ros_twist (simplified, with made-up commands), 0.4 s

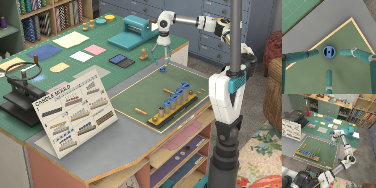R 631 -237 922, -1 0 -100, -92 -40 1, 58, tips 0 -35 199, 31 18 199, -30 18 200. Base. Camera -804 1681 2275, 54 -64 -55, -76 -65 1

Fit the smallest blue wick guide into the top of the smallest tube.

twist: {linear: {x: 0.001, y: -0.002, z: -0.002}, angular: {x: 0.00, y: 0.00, z: 0.01}}
gripper: {position: 0.058}
thumb: {thumb_x: 0.000, thumb_y: 0.000, thumb_z: 0.000}
index: {index_x: 0.000, index_y: 0.000, index_z: 0.000}
middle: {middle_x: 0.000, middle_y: 0.000, middle_z: 0.000}
cmd_vel: {linear: {x: 0.000, y: 0.000}, angular: {z: 0.000}}
